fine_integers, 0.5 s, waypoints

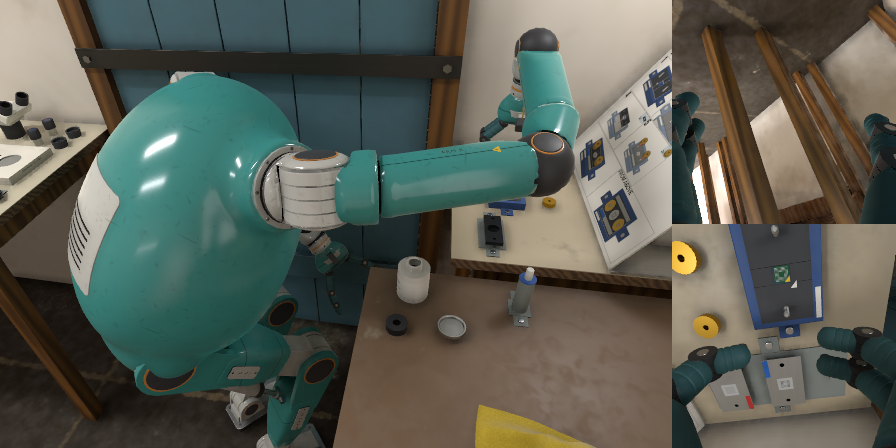R 605 -188 824, 0 1 -100, -65 76 1, 47, tips 0 -33 130, 12 31 131, -12 32 131. L 310 -29 458, 32 -62 -72, 92 2 40, 126, tips 0 75 145, 12 -74 147, -12 -74 147. Base. Camera -152 -727 1353, 39 67 -63, 84 -53 -5
60535,-18827,82376,-10951,29381,213,4746,0,-3313,13031,1152,3127,13089,-1151,3159,13070,30969,-2927,45755,17909,15771,-2309,12610,0,7511,14546,1151,-7404,14656,-1152,-7405,14655,0,0,0

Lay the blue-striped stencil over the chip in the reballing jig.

66872,-13544,79451,-11853,28954,47,4818,0,-3332,12930,1151,3141,13078,-1151,3158,13054,30976,-2919,45748,17904,15769,-2322,12610,0,7516,14544,1152,-7410,14652,-1152,-7410,14652,3,-2,0
